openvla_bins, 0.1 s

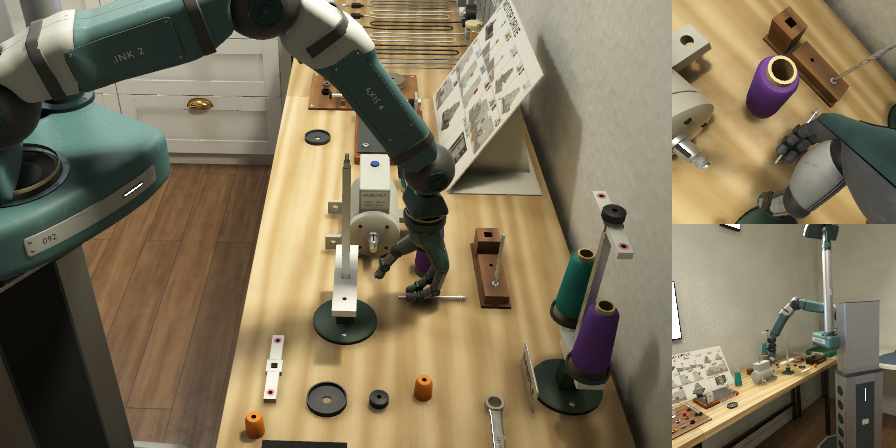R 102 97 1227, -60 63 50, 80 50 33, 50, tips 15 14 124, 24 80 126, 6 79 125. Base. Camera 848, 0 -80 -60

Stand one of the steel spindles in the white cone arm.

128 129 129 128 128 128 133 128 128 128 128 128 128 128 128 128 128 128 128
